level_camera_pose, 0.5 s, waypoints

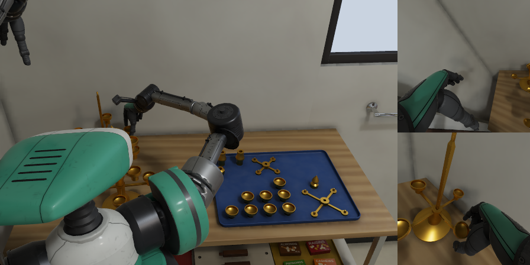R -256 833 1189, -20 98 -8, -41 -1 91, 36, tips 15 11 124, 15 82 125, 6 43 74, -10 40 66, -22 39 59. L -440 380 861, -9 99 8, 75 12 -65, 96, tips 15 12 123, 21 -106 124, 4 -106 125, -13 -107 122, -28 -104 102. Base. Camera 967, 1 58 81, 100 -1 0
R436708547480598492459499591036t500500500i500500500m500500500r500500500l500500500 L390595465491599508575512435096t500500500i500500500m500500500r500500500l500500500 B500500500

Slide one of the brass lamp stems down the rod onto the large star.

R469708545475596486451500587036l501500499
